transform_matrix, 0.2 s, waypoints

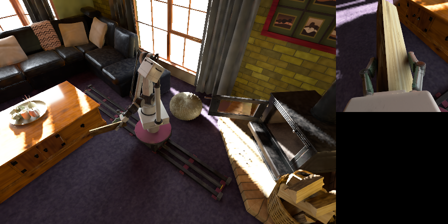R 426 241 295, 81 10 -58, 12 -99 0, 83. Base. Camera 326 1435 1602, -24 -66 -71, -94 33 1
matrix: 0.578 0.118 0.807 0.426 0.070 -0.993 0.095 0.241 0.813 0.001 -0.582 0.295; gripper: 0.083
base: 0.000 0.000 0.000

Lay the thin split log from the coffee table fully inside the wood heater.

matrix: 0.578 0.111 0.809 0.426 0.061 -0.994 0.093 0.240 0.814 -0.004 -0.581 0.296; gripper: 0.074
base: -0.011 0.016 0.101
